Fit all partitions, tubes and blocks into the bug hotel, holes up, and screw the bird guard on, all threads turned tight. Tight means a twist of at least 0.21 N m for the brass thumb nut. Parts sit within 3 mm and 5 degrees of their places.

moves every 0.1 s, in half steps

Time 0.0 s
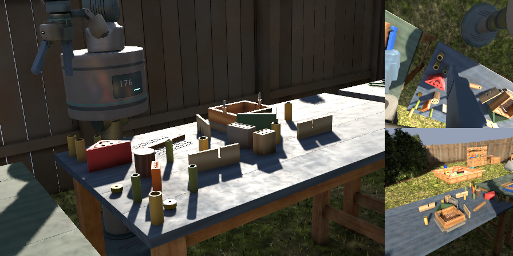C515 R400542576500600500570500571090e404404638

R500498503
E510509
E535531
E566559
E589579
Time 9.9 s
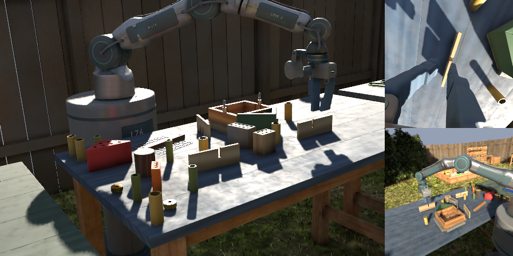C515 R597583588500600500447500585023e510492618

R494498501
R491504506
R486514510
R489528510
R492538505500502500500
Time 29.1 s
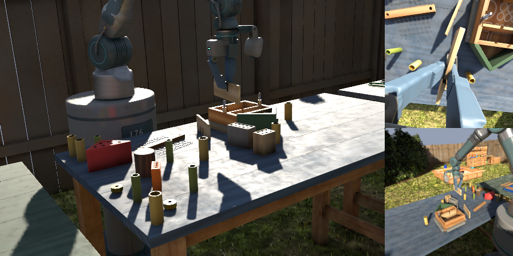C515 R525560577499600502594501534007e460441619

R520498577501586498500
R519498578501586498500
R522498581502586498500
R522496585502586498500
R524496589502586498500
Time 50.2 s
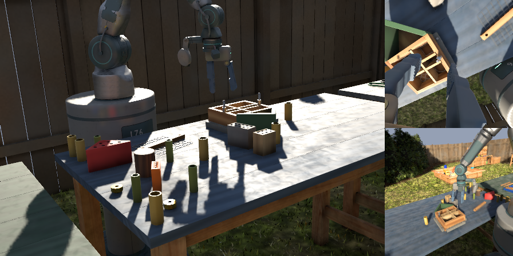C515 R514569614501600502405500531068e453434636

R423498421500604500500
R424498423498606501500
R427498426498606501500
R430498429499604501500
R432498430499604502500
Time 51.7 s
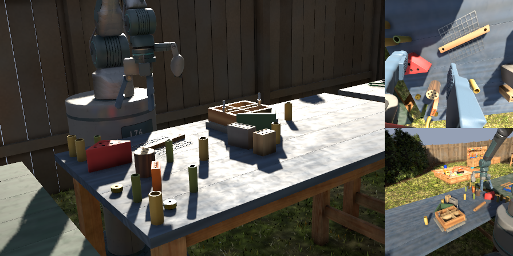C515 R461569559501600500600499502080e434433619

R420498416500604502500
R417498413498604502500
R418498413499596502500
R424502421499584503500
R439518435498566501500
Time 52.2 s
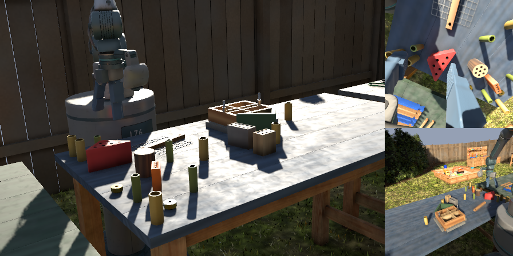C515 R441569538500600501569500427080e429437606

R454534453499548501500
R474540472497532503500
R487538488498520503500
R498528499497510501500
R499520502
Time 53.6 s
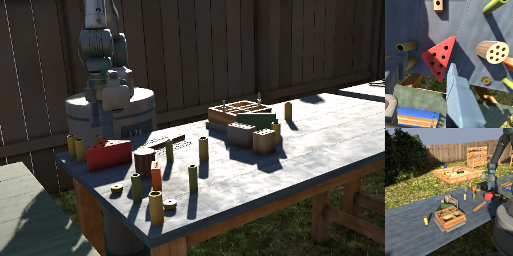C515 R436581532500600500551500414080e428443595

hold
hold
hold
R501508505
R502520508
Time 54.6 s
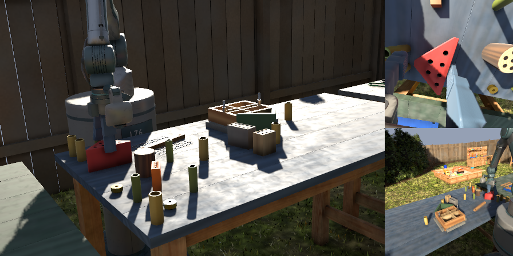C515 R437591533500600500551500414080e429448588

R499504506
hold
R498496503
hold
R501496503500498500460
R501498503500498500460
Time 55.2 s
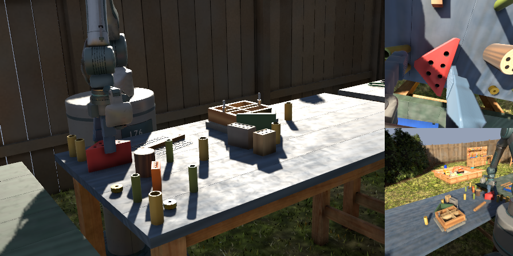C515 R436592534500600500552500415080e429448588

R501498503500500500460
hold
R499496502500500500460
R499496502500500500490
R499496502500500500490
R501498503500500500490
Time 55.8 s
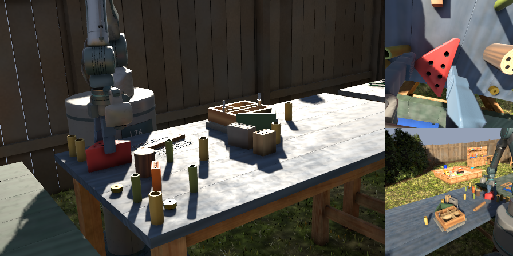C515 R436592534500600500552500414067e429448588

hold
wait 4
R501478503
R504458505500498500500
R513432513500486500500
R527420521500472500500
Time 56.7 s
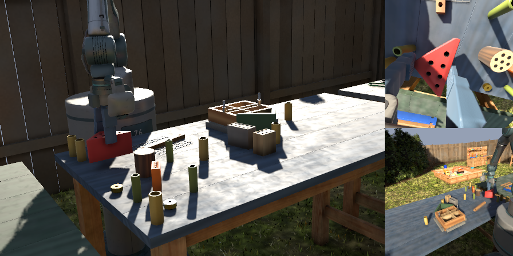C515 R438583535500600500557500418067e429444593

R547420534500460500500
R567432548500450500500
R587450561500436500500
R601464570500426500500
R606480574502418499500
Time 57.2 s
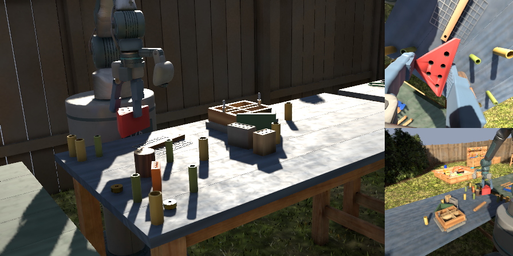C515 R458569549499600499591500458067e434436610

R605490573502414499500
R600496570502414499500
R599496568502414500500
R595498566502412498500
R594498565502412498500
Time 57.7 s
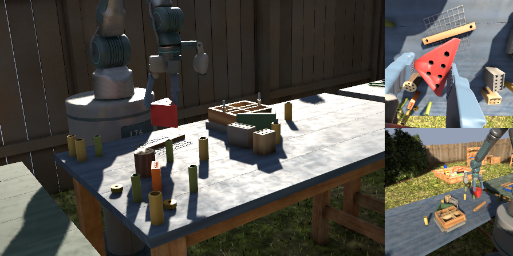C515 R483569566499600499594501533067e442435618

R592498565502414499500
R594498564503414499500
R594500565501412498500
R596498564501412499500
R596498566502412499500
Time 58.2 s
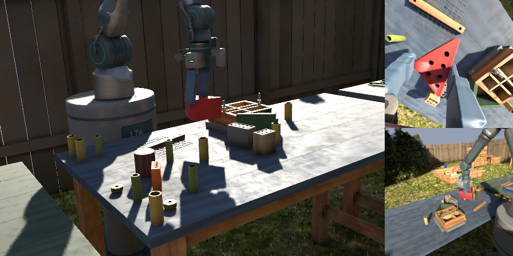C515 R507568582500600499545501589067e452436623

R600498567502414499500
R603498571500414500500
R609498573500416500500
R610498574502420498500
R607500572502428498500
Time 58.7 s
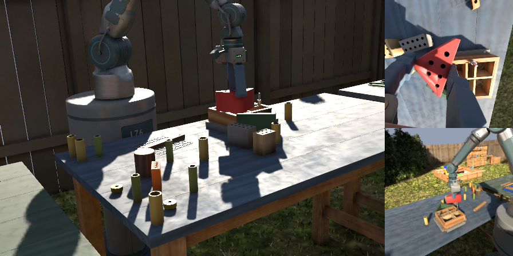C515 R534568600500600500473500596067e465441628

R595498563500442498500
R581498554501456498500
R559498538501470498500
R542500528501482498500
R521504515501492498500
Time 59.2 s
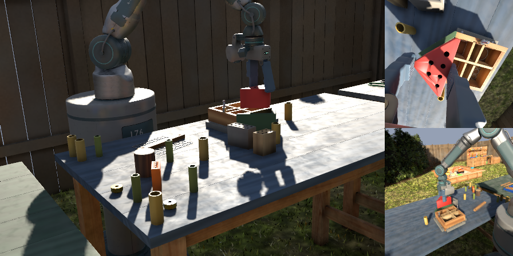C515 R551569611500600500445500584067e476446632

R508508505
R500510500
R497506501500500500500
R497502501
hold
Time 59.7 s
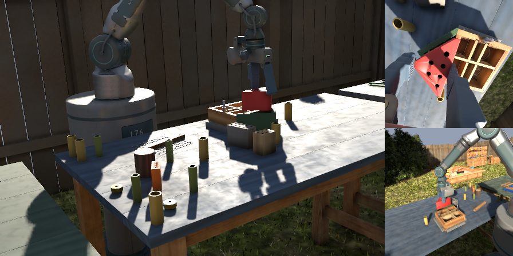C515 R551571612500600500445500584067e478448632

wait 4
R495496497
hold
hold
hold
R497496501
R496496502
R496498502
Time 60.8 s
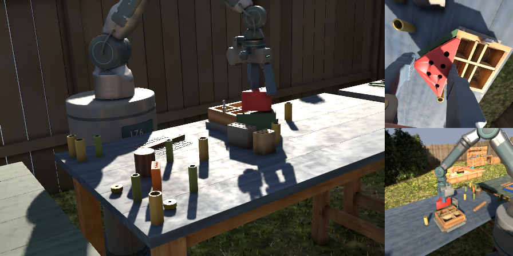C515 R551571611500600500445500584067e478448632

R496502502500498500500
R497506501
R498506499
R498506499
R498504499
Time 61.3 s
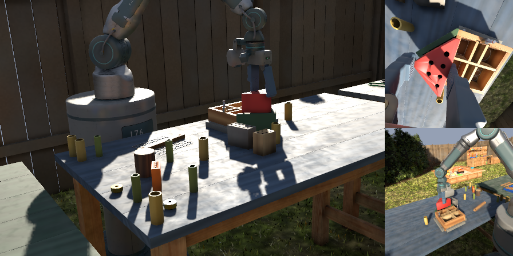C515 R551573611500600500444500583067e479448631

R499504497
R499506497
R497508498
R496508499
R497504501
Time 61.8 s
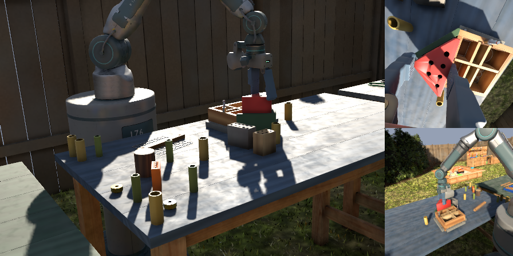C515 R551576611500600500444500583067e480449631

R497504501
R497506501
R497508501
R497508501
R497508501
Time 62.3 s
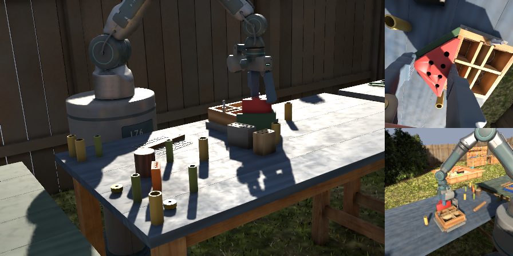C515 R551578611500600500444500583067e482450630

R497508501
R497508501
R497508501
R497508501
R498508499
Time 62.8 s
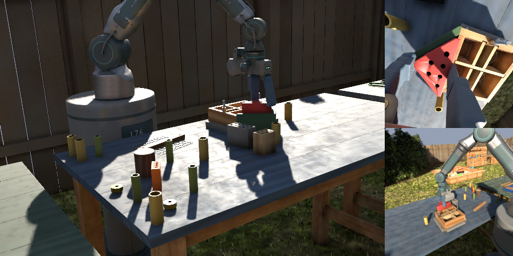C515 R551581611500600500444500583067e483452630

R497508501
R497508501
R497510501
R497510501
R497510501
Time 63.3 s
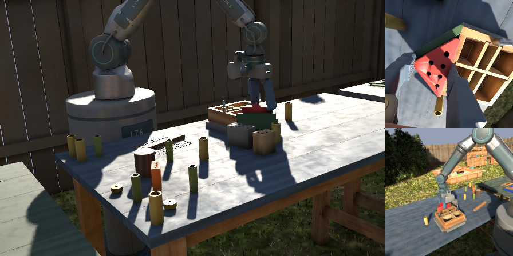C515 R551585611500600500444500583067e485453630

R497506501
R497502501
hold
hold
R497496501500500500510
R497496501500500500505
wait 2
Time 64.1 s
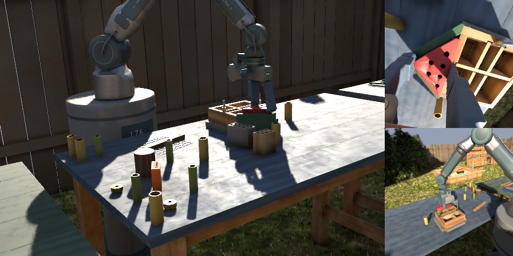C515 R551586611500600500444500583067e485454629

hold
hold
R497498501
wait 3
R497478501
R495462497500502500500
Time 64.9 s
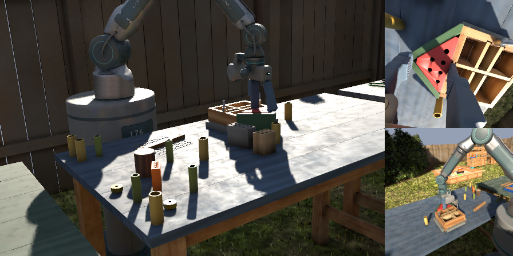C515 R551585611500600500444500583073e485453630

R491458482498512499500
R486470464500526500480
R479480439500552500500
R474488424501574498500
R470492417501590498500
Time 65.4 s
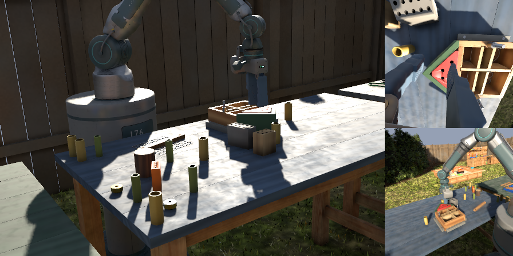C515 R547578600500600500475500597053e480450625

R470494419500596500500
R471496421498598500500
R472498420498594500500
R474498424498582500500
R477498434498566501500
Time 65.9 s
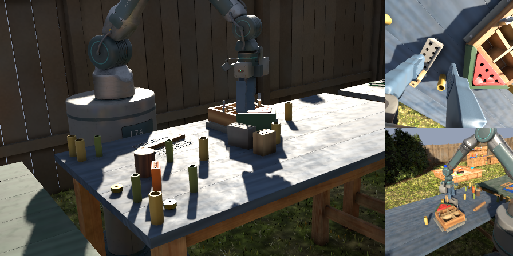C515 R541578580500600500554500584053e477451616

R483498450497546499500
R484500464499528498500
R490504480500514500500
R494508489
R499508496
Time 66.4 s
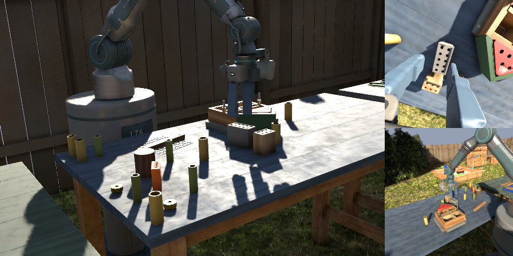C515 R538579571500600500573500569053e476453611

R499506499
hold
hold
hold
R496506507
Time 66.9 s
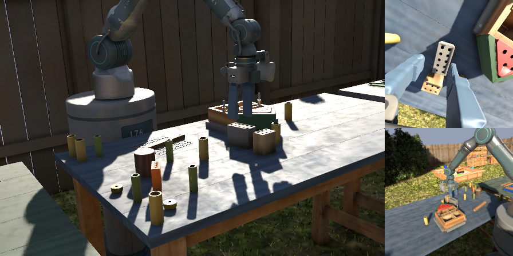C515 R538580571500600500572500569053e477453611

R495518511
R495534511
R497544506
R499542501
R499532499
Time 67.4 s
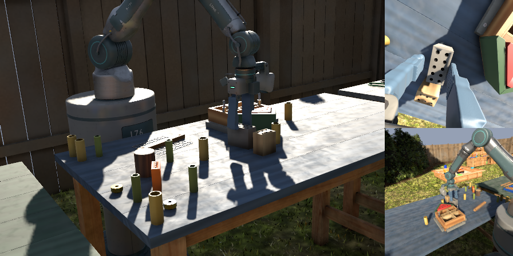C515 R538590573500600500572500569053e480457610

R496514499
R494504497
hold
hold
R497496500500500500460
R497496500500500500460
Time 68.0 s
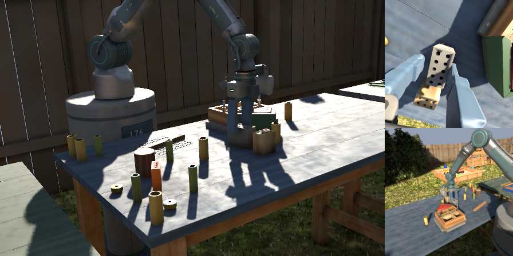C515 R537591572500600500572500569053e481458609

R497496500499500499460
R497498500499500499460
R499498501500500500490
R500498500500500500490
R500498500500500500490
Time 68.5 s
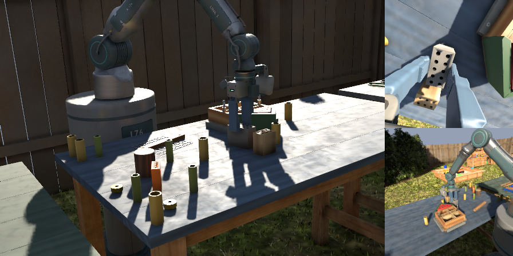C515 R537591572499600500572501569040e481458609

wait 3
R497498500
hold
hold
R497478500
R497456503500498500500
R500422508499488499500
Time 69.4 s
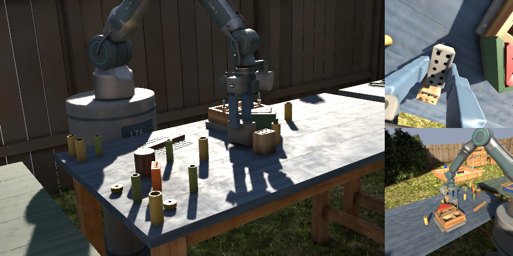C515 R537586573500600500572500570040e479456610

R502400516501474499500
R507390533503456500500
R512400550506442500500
R520426575506432501500
R523452593507426500500
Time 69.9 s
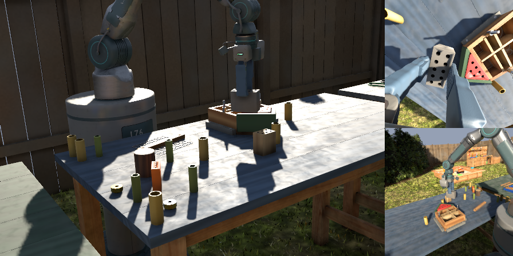C515 R541564585500600503533497594040e471446620

R526478610507420501500
R529490618507416502500
R531498625507414505500
R531498625508418504500
R527504613507432503500
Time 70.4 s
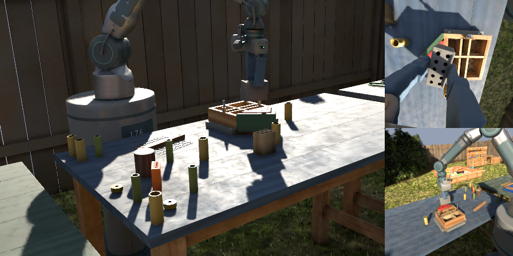C515 R549563615493600507462491592040e475445631

R520512594503450503500
R512522562502470501500
R507528532502486501500
R501526510
R499520502
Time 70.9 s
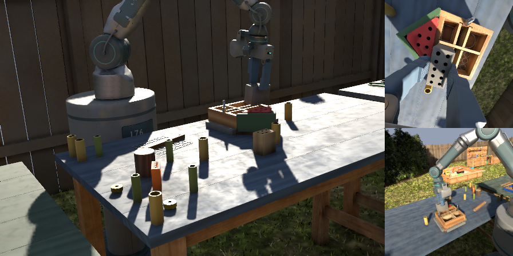C515 R551569626490599507445489583040e481449636

R497512501
R497506501
hold
hold
hold
R497496498498498499500
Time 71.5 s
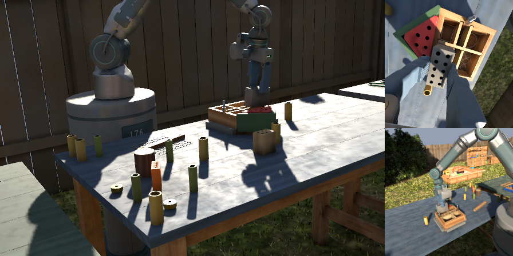C515 R551571627490599507446489583040e482449636

R496498499498498496500
R494500501498500496500
R496502502
R497504501
R498504499
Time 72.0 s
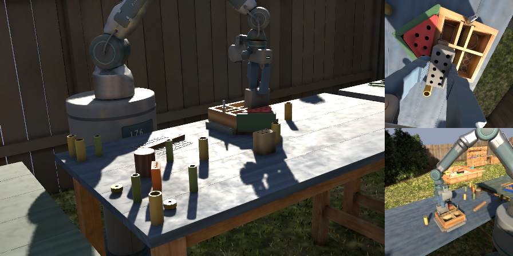C515 R551573627492600506445491583040e482449637

R498502499
R500500500
R503500499
R500500500
R497500501499500497500
